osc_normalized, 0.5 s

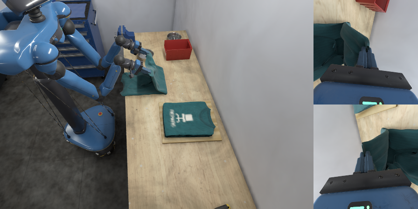R 623 -104 1107, 85 -2 -53, -53 1 -85, 4. L 633 113 1104, 85 -2 -53, 53 -2 85, 5. Base. Camera 528 -1018 1991, 10 57 -81, 99 -14 3

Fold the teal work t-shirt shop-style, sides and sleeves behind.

[-0.149, 0.002, -0.157, 0.000, -0.052, 0.000, 1.00, -0.151, 0.010, -0.152, -0.012, -0.035, 0.009, 1.00, 0.000, 0.000, 0.000]
